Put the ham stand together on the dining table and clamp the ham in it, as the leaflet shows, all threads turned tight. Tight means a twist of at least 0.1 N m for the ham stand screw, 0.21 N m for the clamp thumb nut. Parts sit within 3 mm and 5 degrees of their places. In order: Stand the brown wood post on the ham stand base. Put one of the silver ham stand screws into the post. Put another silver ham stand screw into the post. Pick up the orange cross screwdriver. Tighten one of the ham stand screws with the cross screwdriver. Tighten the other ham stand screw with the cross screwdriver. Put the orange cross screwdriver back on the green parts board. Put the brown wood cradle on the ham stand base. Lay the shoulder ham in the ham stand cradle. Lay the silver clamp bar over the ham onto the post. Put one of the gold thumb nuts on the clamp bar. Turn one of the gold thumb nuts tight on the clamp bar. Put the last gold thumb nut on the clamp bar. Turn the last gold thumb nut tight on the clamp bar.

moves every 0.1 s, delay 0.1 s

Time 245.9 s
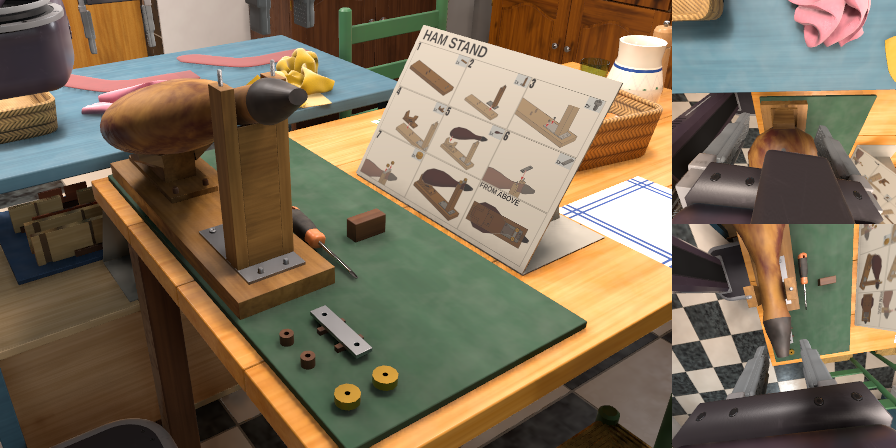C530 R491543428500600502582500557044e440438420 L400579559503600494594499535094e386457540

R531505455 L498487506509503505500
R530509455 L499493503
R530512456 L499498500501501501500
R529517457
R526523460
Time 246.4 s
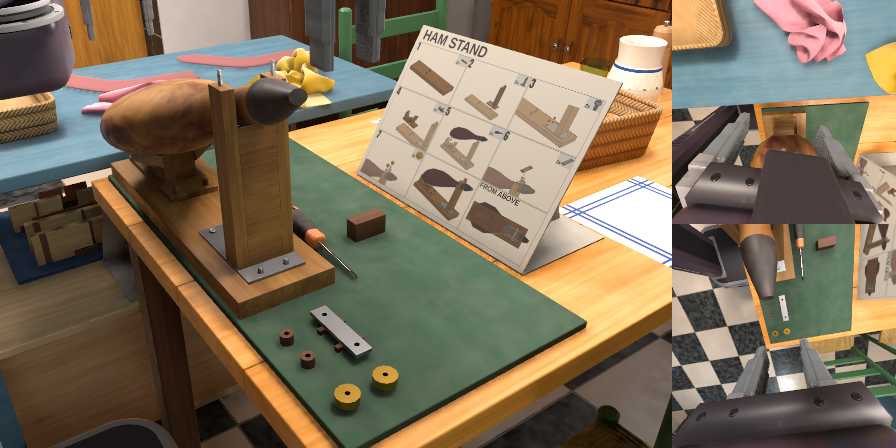C530 R506548407499600501582500557044e455445411 L400577560500600500594500533094e387454537

R520534469
R513544479
R506550489 L499499500
R501552497
R497554500
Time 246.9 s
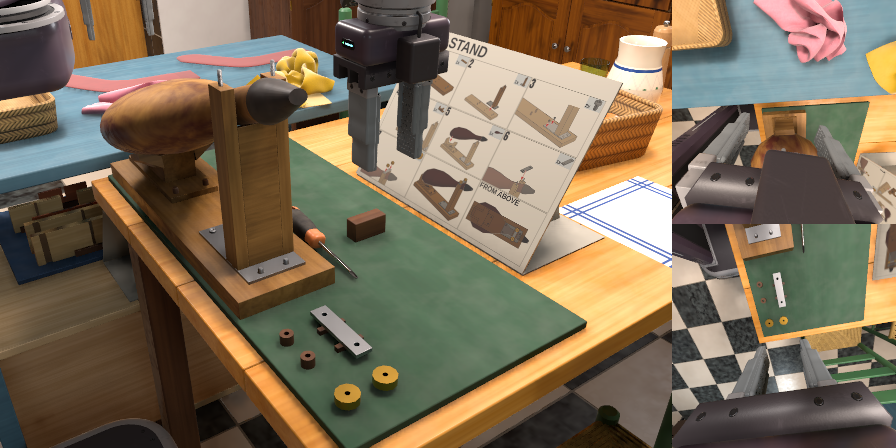C530 R513572397499600501582500557044e471460405 L400577560500600500594500533094e387454537

R497554501
R498553501500500499500
R497553501e523539496
R495553504
R493552508
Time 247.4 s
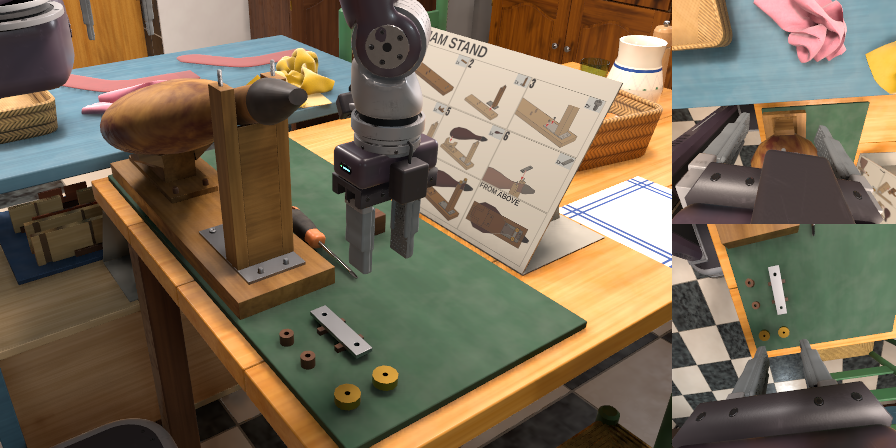C530 R512601398499600501582501557044e483481403 L400576560500600500594500533094e388454538

R490548513
R488541515
R491532511
R495523505
R498512501
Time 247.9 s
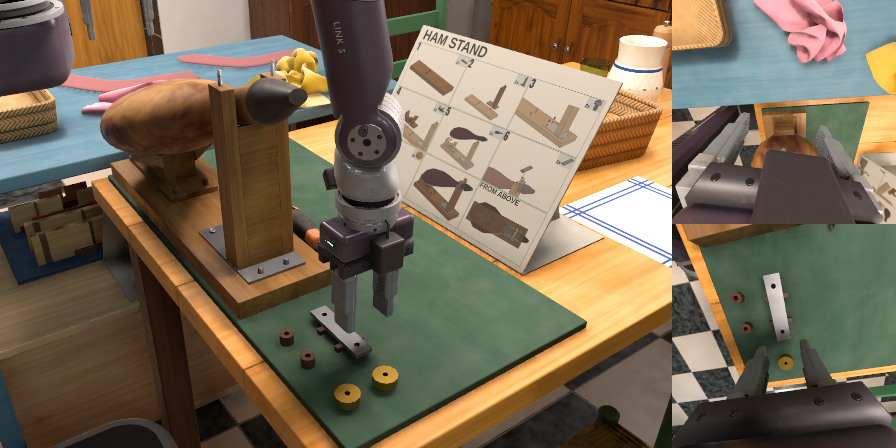C530 R509621404499600500582500557044e488498406 L400577560500600500594500533094e388454538

hold
R499499500
hold
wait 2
L498500501
hold
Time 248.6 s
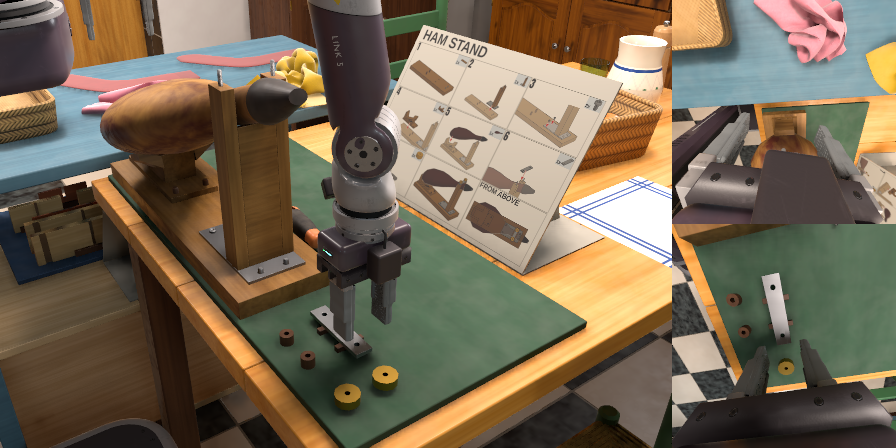C530 R509622404500600500582500557044e488499406 L400577560500600500594500533094e388454538

hold
hold
R498506501500500500496 L499500500
R497513503500501500500
R497515502
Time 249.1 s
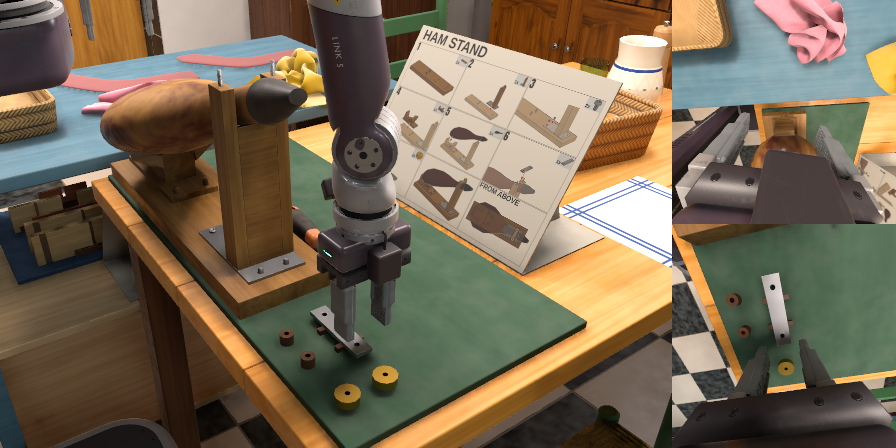C530 R508624404500600500582500557040e488501406 L400577560500600500594500533094e388454538

R497514501
R498512501
R499510500
R499506500
R498502500
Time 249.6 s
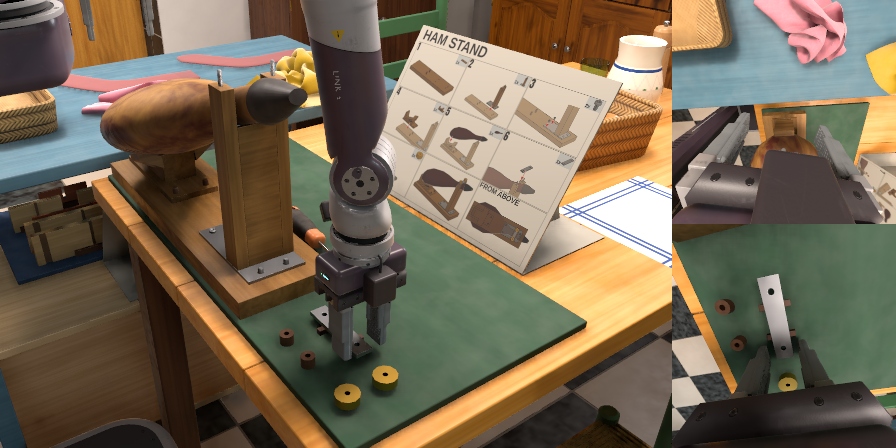C530 R508632405500600500583500556040e489507406 L400577560500600500594500533094e388454538

hold
R499499500500500500460
hold
hold
hold
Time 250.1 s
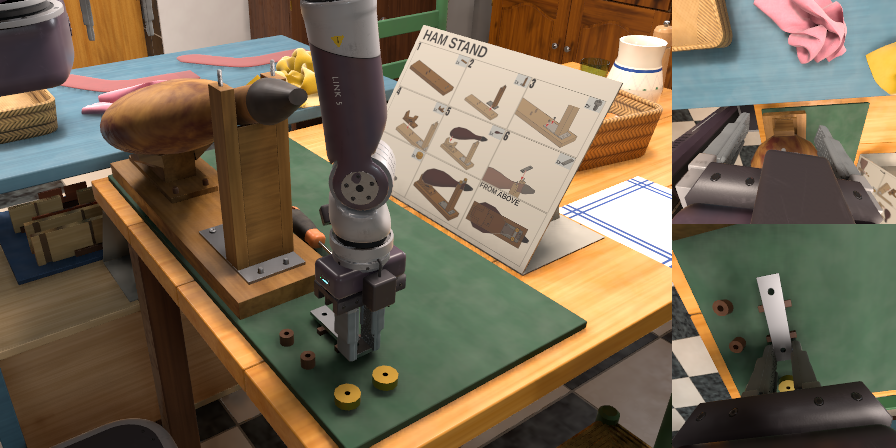C530 R507632405500600500583500556023e489508407 L400577560500600500594500533094e388454538

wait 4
R501486498
R502474497500499500500
R503468496500496500500
R506467495500491500500
R510468494500486500500
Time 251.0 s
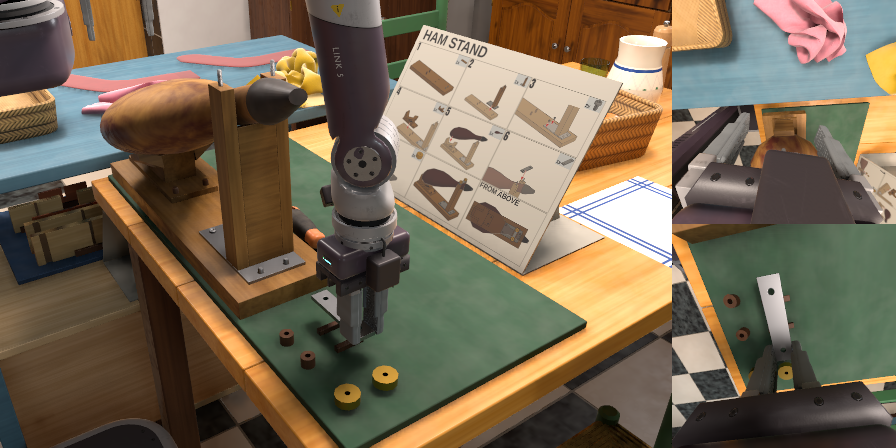C530 R509619403500600500579500562023e487496406 L400577560500600500594500533094e388454538

R511470493500483501500
R512471493500482501500
R512471493500481500500
R510468495500481500500
R507465497500482500500
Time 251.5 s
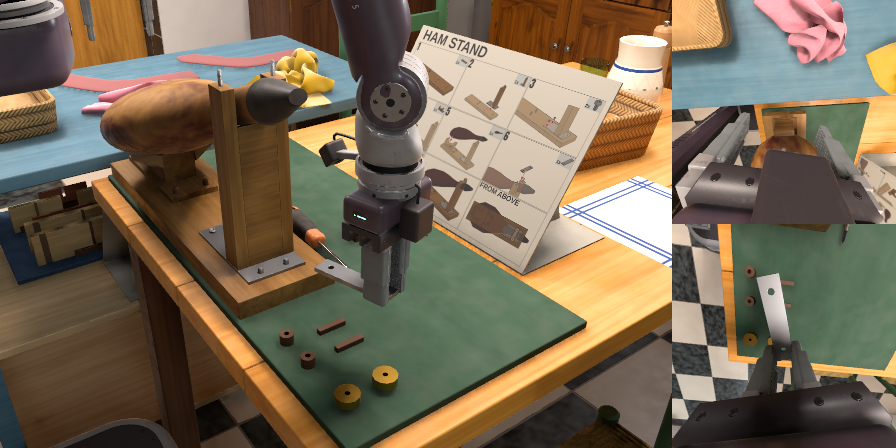C530 R515605400500600500556500583023e485484404 L400577560500600500594500533094e388454538

R504460500500481500500
R501457502500481501500
R500456504500482501500
R499455505501481501500
R499454505501481501500
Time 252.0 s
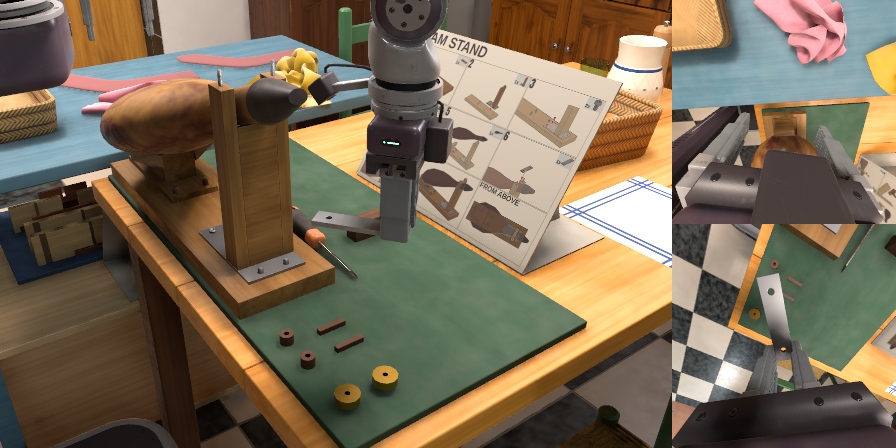C530 R517583401500600500524500597023e477466406 L400577560500600500594500533094e388454538

R499454505500481500500
R498455505500482500500
R497455507500482501500
R493458512500481501500
R489463519500481501500
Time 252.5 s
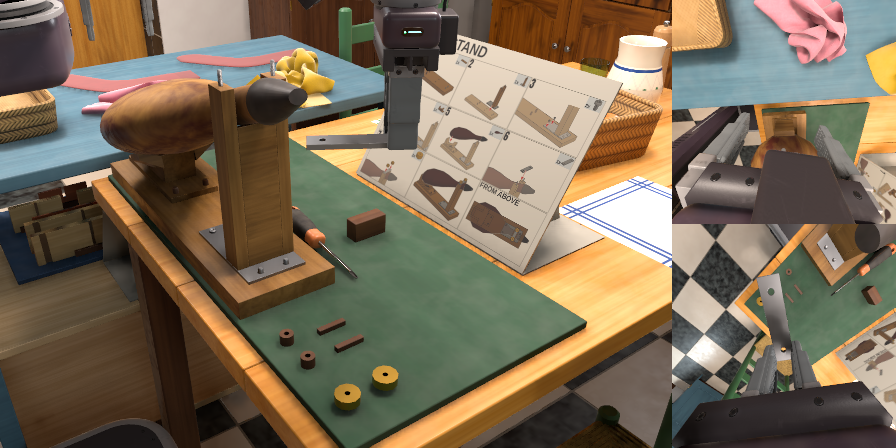C530 R516559404500600500488500599023e466451410 L400577560500600500594500533094e388454538

R481472529500482501500
R474481538500483501500
R469489544501485501500
R467495546501487501500
R467499546501489500500
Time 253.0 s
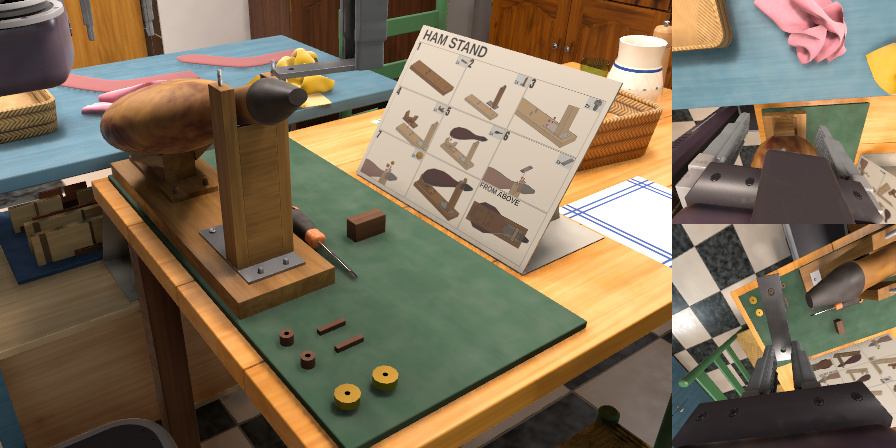C530 R504548423500600499458501591023e453442420 L400577560500600500594500533094e388454538

R468500544501490501500
R472502539501492501500
R476505533501495501500
R482506526
R486506519
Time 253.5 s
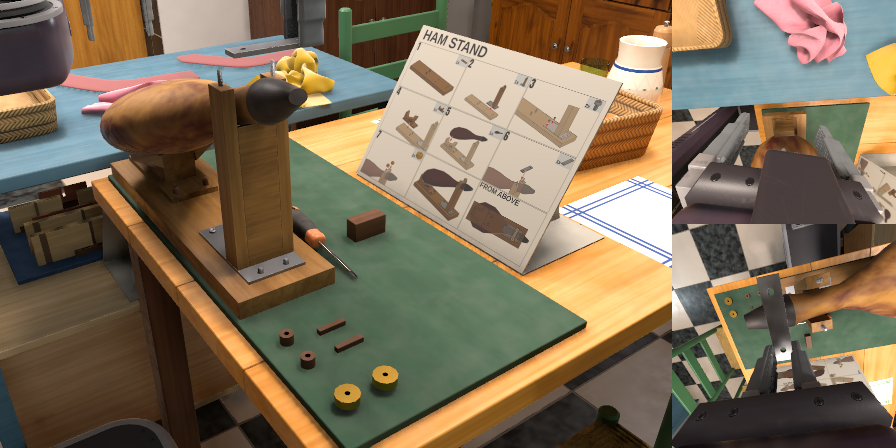C530 R489549444500600499445501583023e446441428 L400577560500600500594500533094e388454538

R492504510501500500500
hold
hold
hold
R494501506499499501500
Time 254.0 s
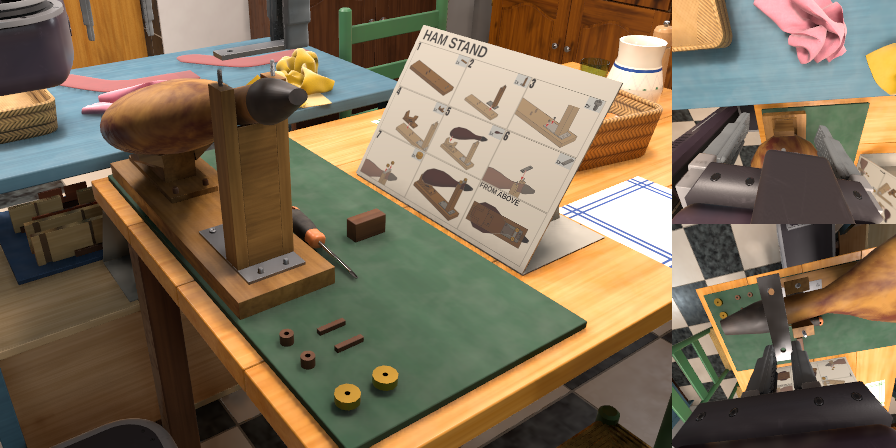C530 R486551448500600500445500583023e446441429 L400577560500600500594500533094e388454538

R490503513
R488504515499499502500
R489504514
R493506509
R496507503
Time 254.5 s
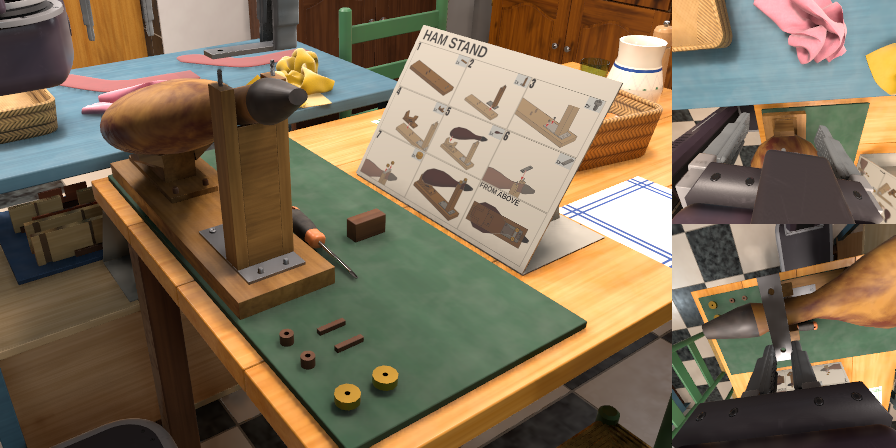C530 R482553455498600498444500583023e446442433 L400577560500600500594500533094e388454538

R498505499
R499501499
hold
hold
R499500499
R500502499
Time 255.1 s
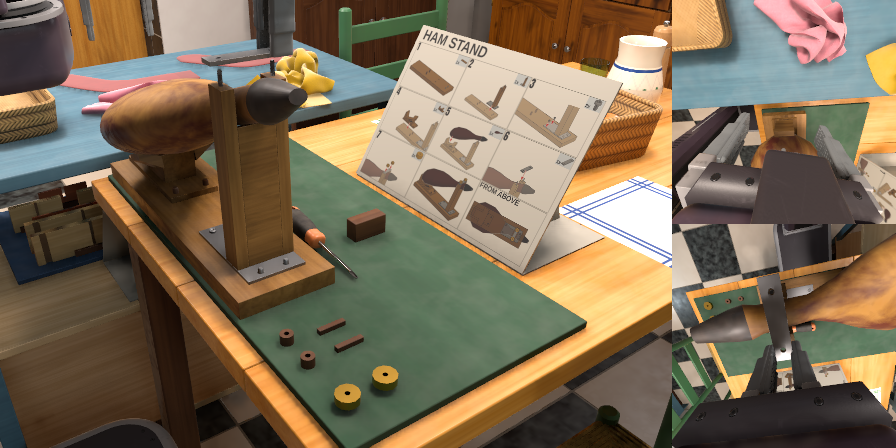C530 R481555455498600498444500583023e447443434 L400577560500600500594500533094e388454538

R500504499
R500504499
R499504499
R499504499500499500500
R499504499
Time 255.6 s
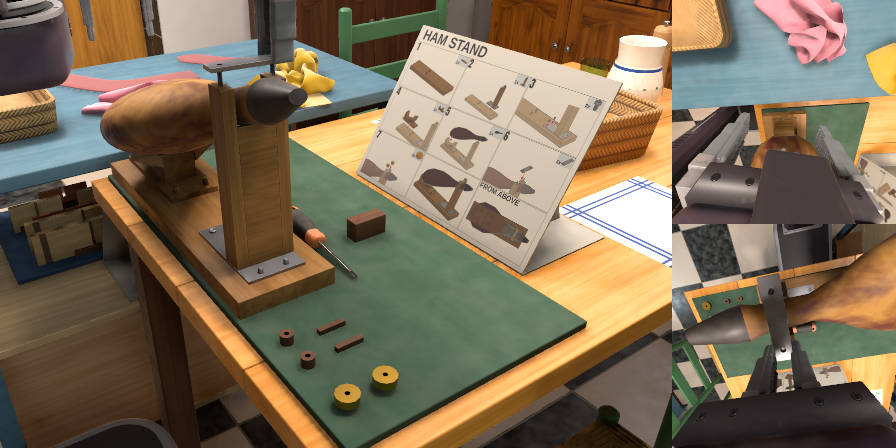C530 R481558455498600498443500582023e448444435 L400577560500600500594500533094e388454538

R499504499
R499504499
R499504499
R499504499
R499504499 L499499499
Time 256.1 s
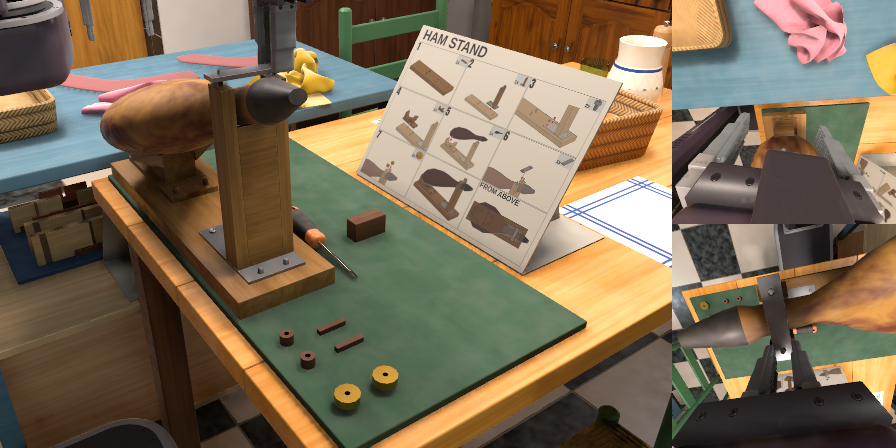C530 R481561455498600498443500582023e450446436 L400577560500600500594500533094e388454538

R499504499
R499504499
R499499499
hold
hold
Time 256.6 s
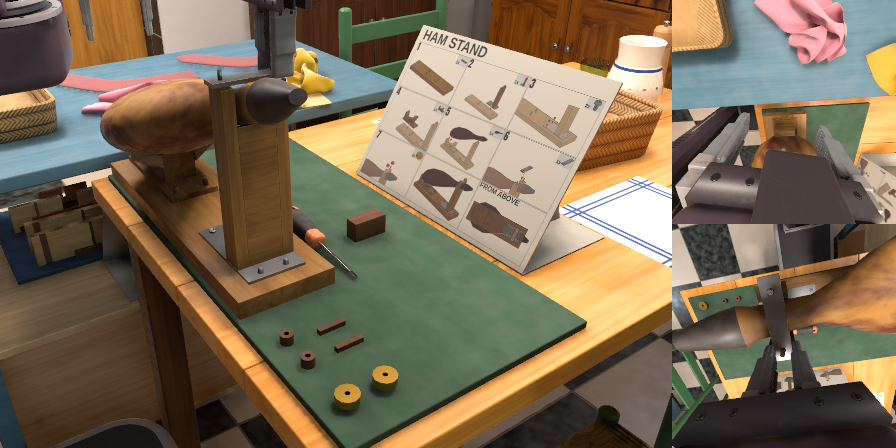C530 R481562455498600498443500582023e450446436 L400577560500600500594500533094e388454538

hold
hold
hold
R500500499
R500501499
hold
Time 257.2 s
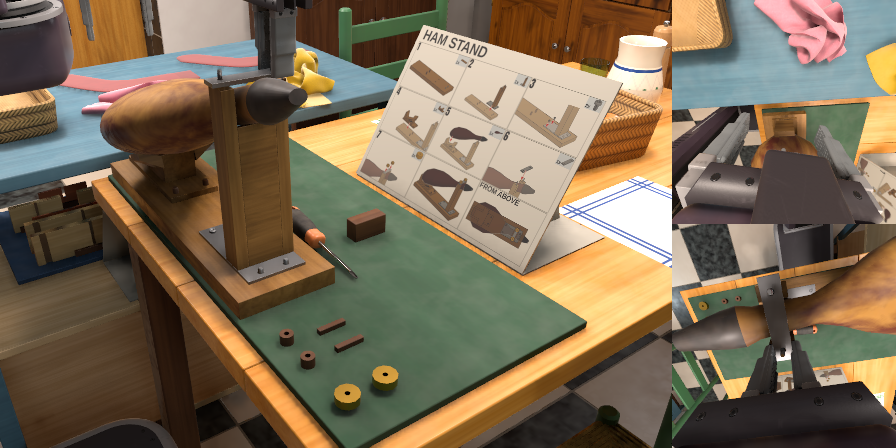C530 R481562455498600498443500582023e451446436 L400577560500600500594500533094e388454538

hold
R500499499
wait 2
R499499499
R499499499500500500523
hold
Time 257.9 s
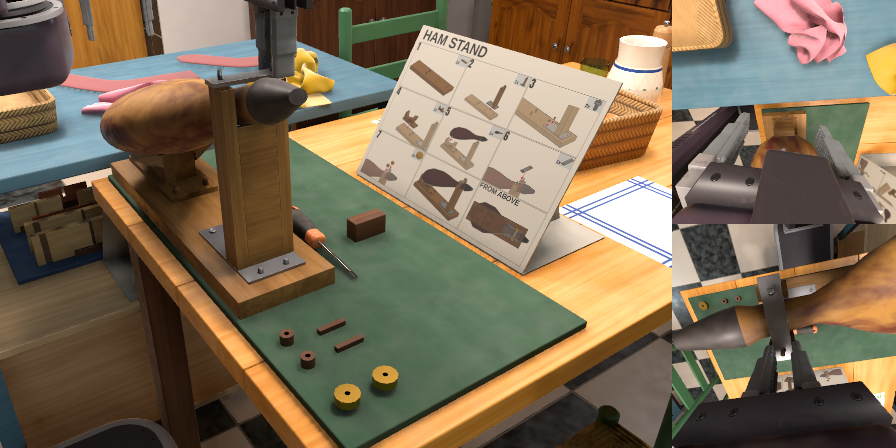C530 R481562455498600498443500582023e451446436 L400577560500600500594500533094e388454538

hold
hold
R499495499
R499484499
R502475493
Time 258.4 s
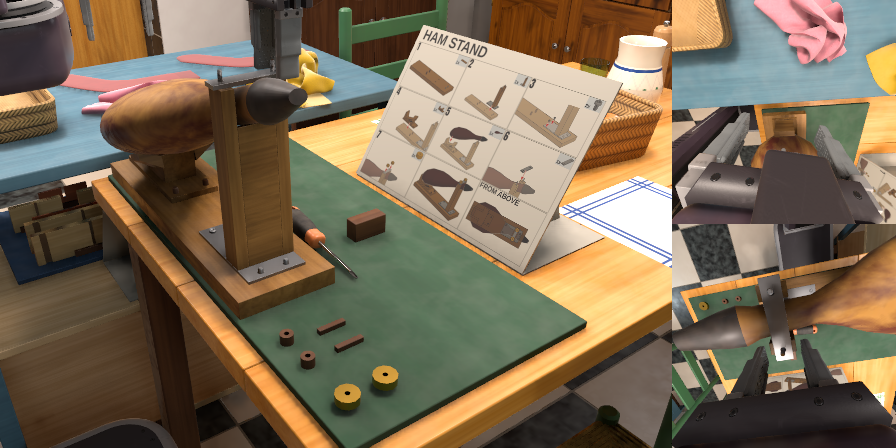C530 R481559455497600498443500582046e449445435 L400577560500600500594500533094e388454538

R509475479500499500500
R515481464500498500500
R520489455500497499500
R522495451500496499500
R522496449500496499500
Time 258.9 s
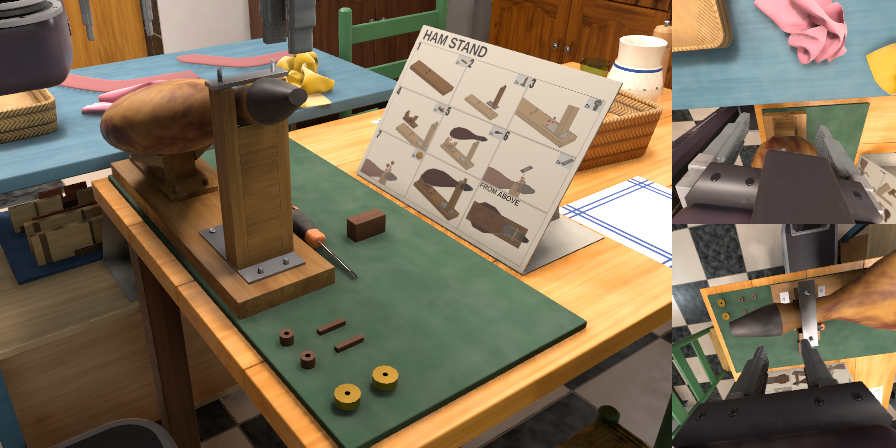C530 R490550437498600499439499579046e447441424 L400577560500600500594500533094e388454538

R521498449500497499500
R521503450500497499500
R521512453499496499500
R519526460499496499500
R516538468499496499500
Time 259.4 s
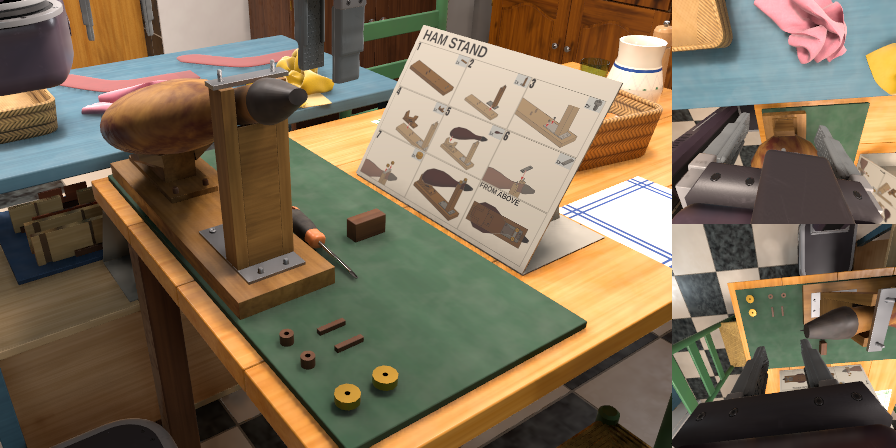C530 R502555412499600501434499575046e457446413 L400577560500600500594500533094e388454538

R513546477499496499500
R510550483499496499500
R509552485499497499500
R509552485499497499500
R509551485499497499500
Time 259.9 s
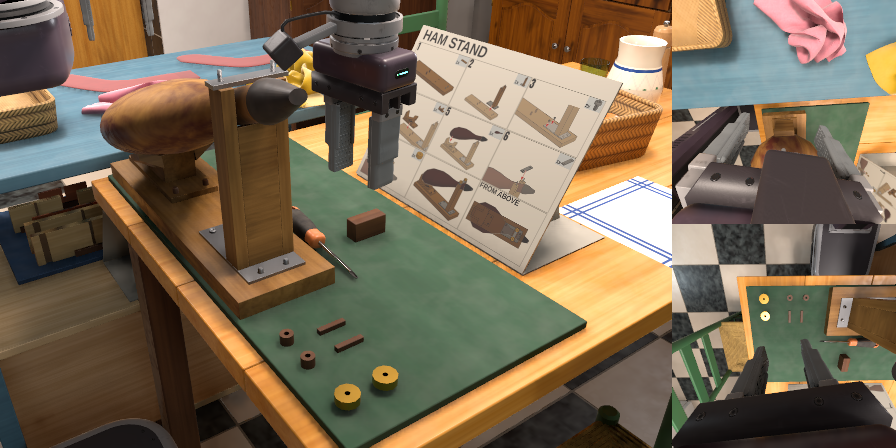C530 R508579403499600500429499571046e475465407 L400577560500600500594500533094e388454538

R509551486500497499500
R508551486500497499500
R507550487499497498500
R506545489499498498500
R504541492
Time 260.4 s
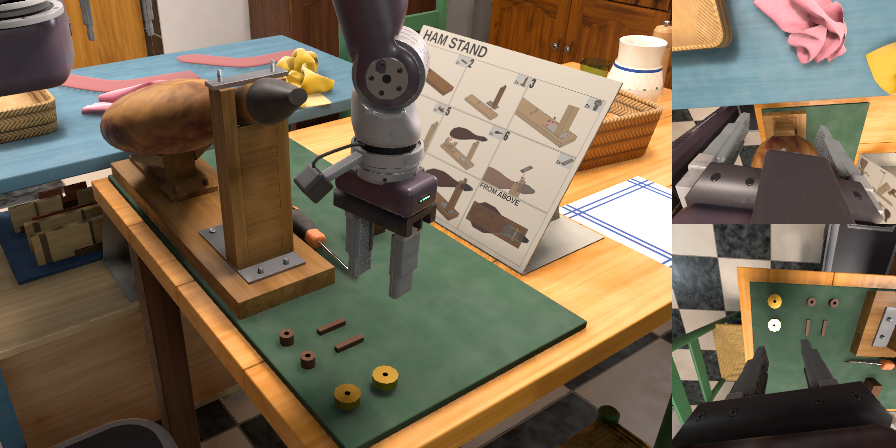C530 R513607396499600500426499567046e486488401 L400577560500600500594500533094e387454538

R503538494500499499500
R502535495
R501529496
R500520498
R499509499
